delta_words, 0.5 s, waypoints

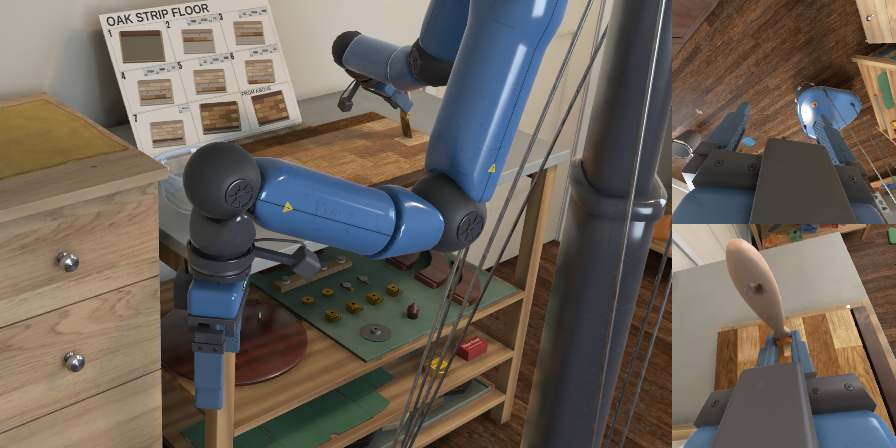R 193 709 2004, 56 66 50, 66 1 -75, 22. L -85 618 859, 0 100 0, 7 0 100, 94. Base. Camera 1626, 3 45 89, 100 -7 0

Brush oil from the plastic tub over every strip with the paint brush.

R left 117 down 1 near 104 tipnear 4 tipleft 5 close 22 L right 0 B500500500
